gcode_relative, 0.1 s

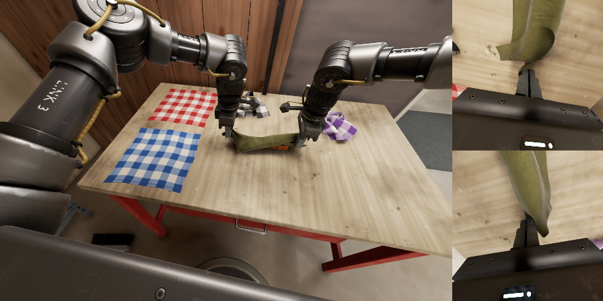R 578 -166 879, 0 0 -100, 100 1 0, 2. L 581 91 879, 0 0 -100, -100 -1 0, 2. Base. Camera 126 14 1338, 63 12 -77, 18 -98 0

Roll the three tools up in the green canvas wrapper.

T1 G91 G1 X0.5 Y-0.3 Z3.1 A0.0 B0.0 C0.0 S0.0
T2 G91 G1 X2.1 Y0.0 Z3.3 A0.0 B0.0 C0.0 S0.0
